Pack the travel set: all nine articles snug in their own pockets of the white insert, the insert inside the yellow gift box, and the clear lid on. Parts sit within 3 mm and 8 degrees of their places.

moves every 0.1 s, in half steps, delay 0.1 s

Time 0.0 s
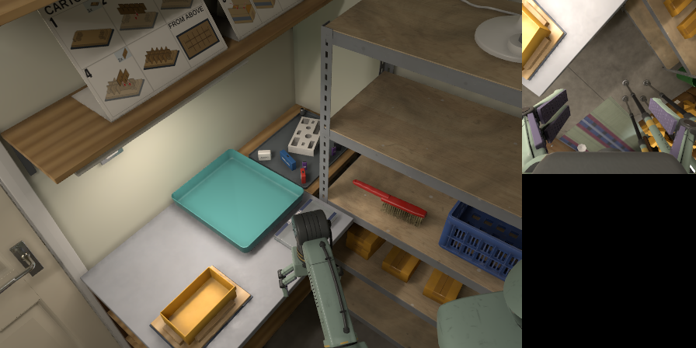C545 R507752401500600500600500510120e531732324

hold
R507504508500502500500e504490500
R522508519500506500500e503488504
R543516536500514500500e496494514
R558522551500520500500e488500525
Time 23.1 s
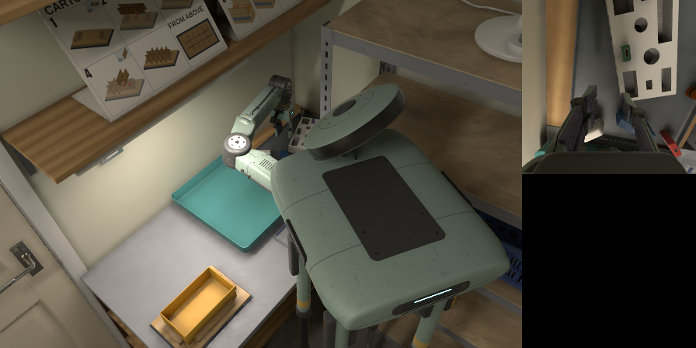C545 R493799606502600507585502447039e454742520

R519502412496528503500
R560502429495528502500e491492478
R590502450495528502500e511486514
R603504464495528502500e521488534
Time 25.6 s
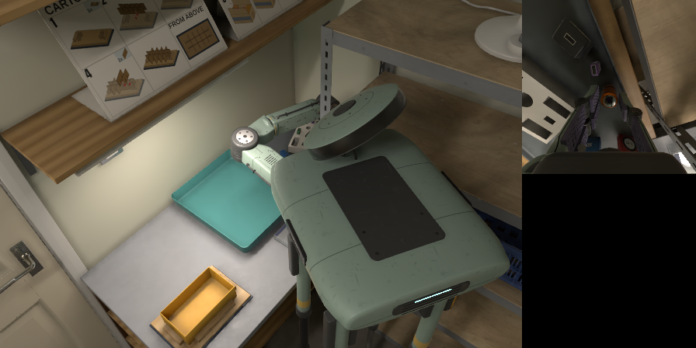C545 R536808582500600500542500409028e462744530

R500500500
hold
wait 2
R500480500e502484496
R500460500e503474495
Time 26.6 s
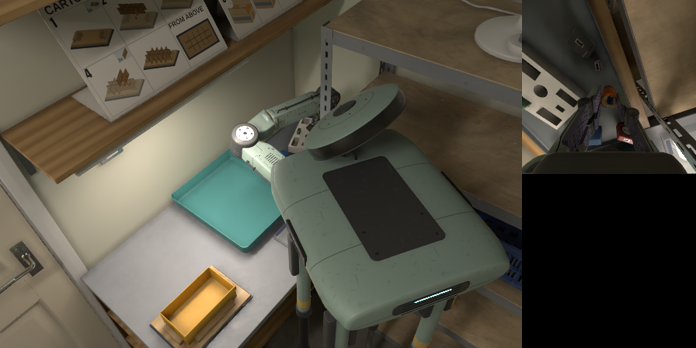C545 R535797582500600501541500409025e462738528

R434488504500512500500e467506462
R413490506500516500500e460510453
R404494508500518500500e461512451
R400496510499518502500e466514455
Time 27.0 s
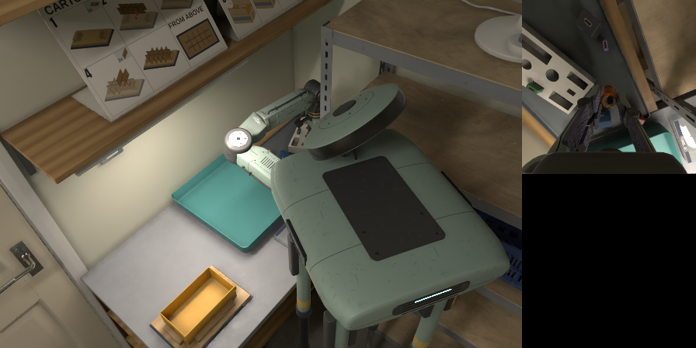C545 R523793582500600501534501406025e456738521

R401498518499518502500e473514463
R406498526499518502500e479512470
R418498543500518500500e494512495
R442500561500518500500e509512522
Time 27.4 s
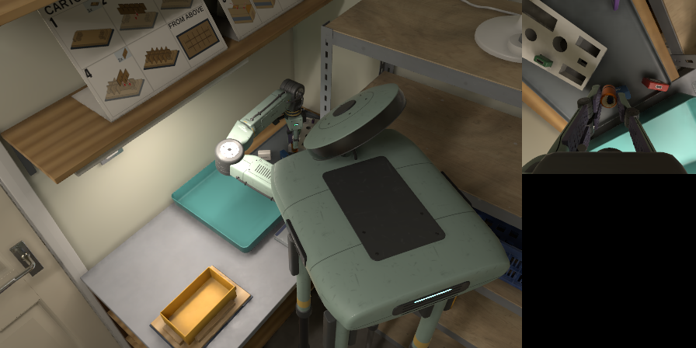C545 R502792586500600500521500402025e450741513

R495502573501520503500e531506552
R544504576501520503500e546504570
R574502568503518504500e555498575
R583502559502518501500e558498569
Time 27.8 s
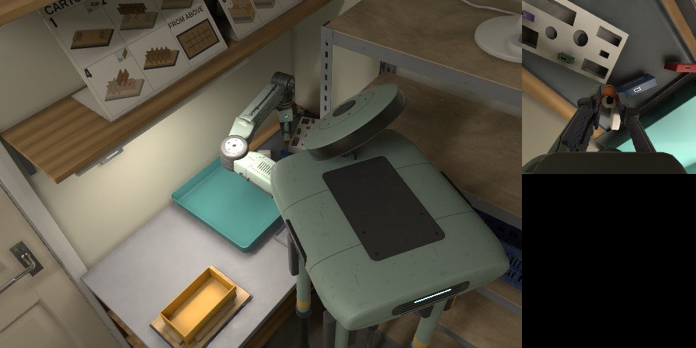C545 R499792600500600499506499400025e455743522

R583502550502518501500e557500562
R573504541502516501500e551502551
R555502528503510499500
R540502519501506498500
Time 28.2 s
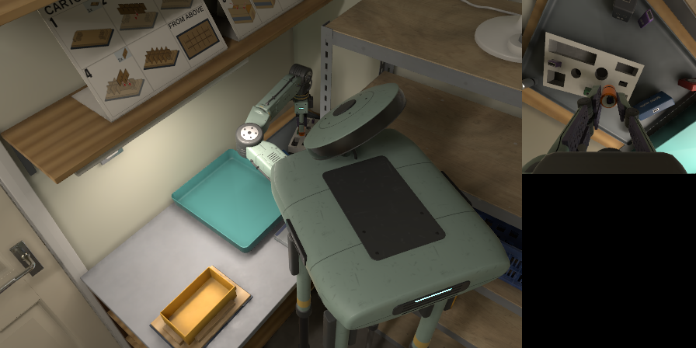C545 R515793611499600500494500400025e467743535

R520502509
R509502504500502500500
R504502502
hold
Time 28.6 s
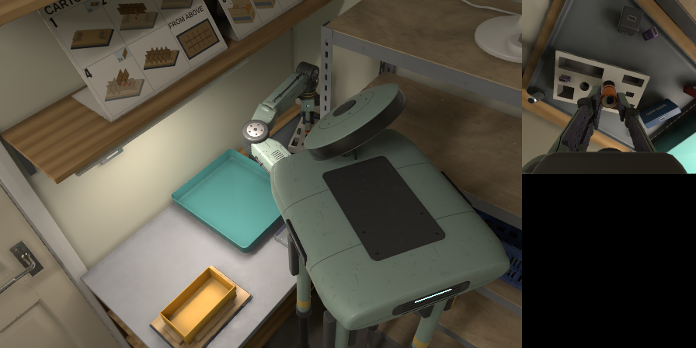C545 R520793614500600500491500400025e471744539

hold
hold
R501512498
R501524498
R500526500
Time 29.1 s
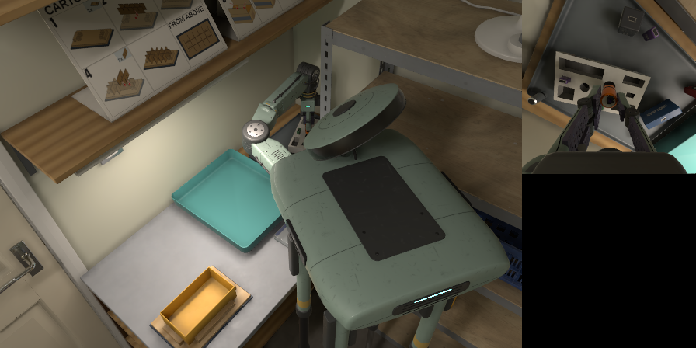C545 R520794614500600500491500400025e471744539

R500522500
R500518500
R500518500
R500520500e498502499
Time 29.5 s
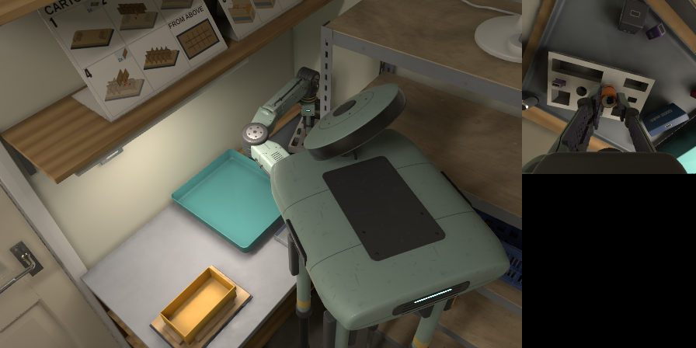C545 R520800613500600500491500400025e470747539

R500526500
R500526500
R500526500
R500514500
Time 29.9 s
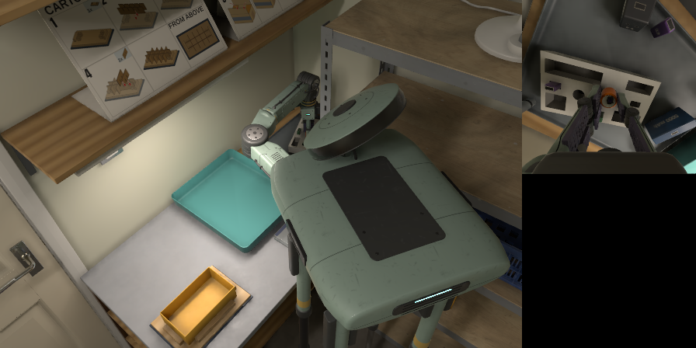C545 R520805614500600500491500400025e470749539

hold
R500504500
hold
R500504500500500500510
R500504500500500500507
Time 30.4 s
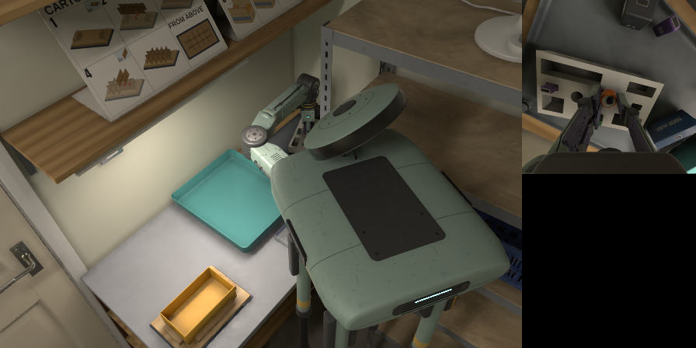C545 R520806613500600500491500400025e469750539

hold
hold
R500496500
R500480500
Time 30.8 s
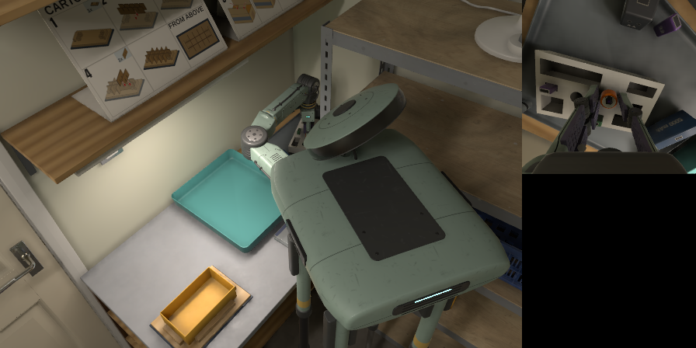C545 R520807613500600500491500400032e469750539

R498462499500500500511
R490464489500504500500
R483478474500506500500
R497488459500508500500e476484476
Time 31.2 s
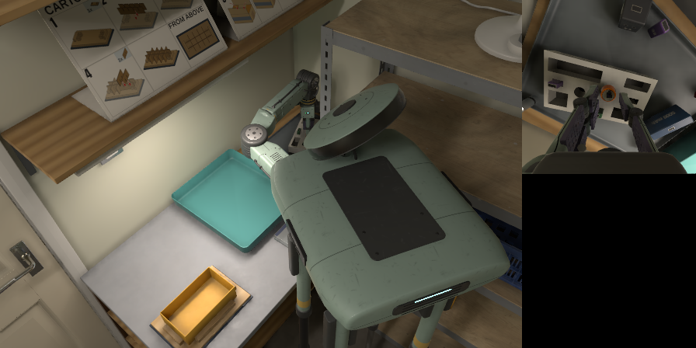C545 R519801613500600500490500401037e469748538

R524492449500512500500
R555496459500512500500
R575500473498514499500
R586502485497514501500e539498534
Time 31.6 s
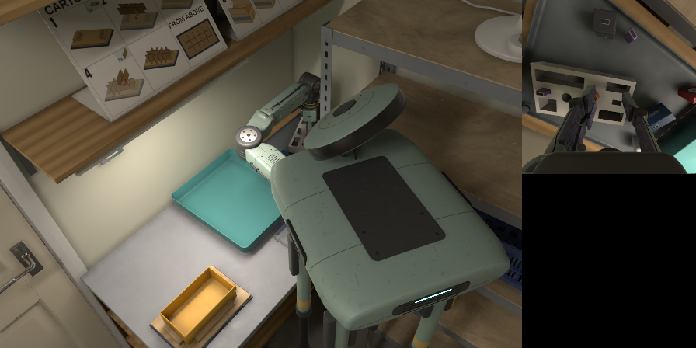C545 R524799604500600501482501402043e465746535

R586502492500514500500e547494537
R580502495500512500500e546496535
R570504497500510500500e541502530
R552506498500508500500e530502521
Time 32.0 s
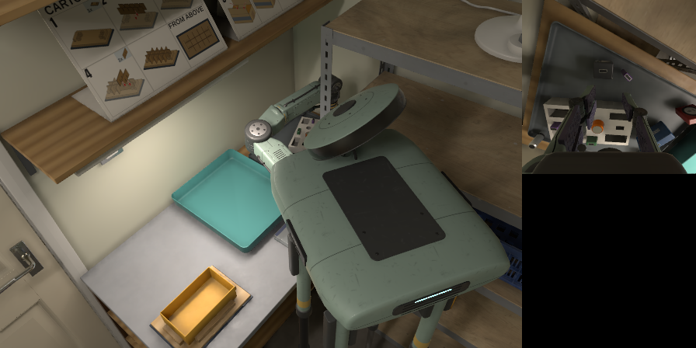C545 R541799601499600500472500404043e474745542

R534506498501506498500
R518504500
R508502502
R502502501
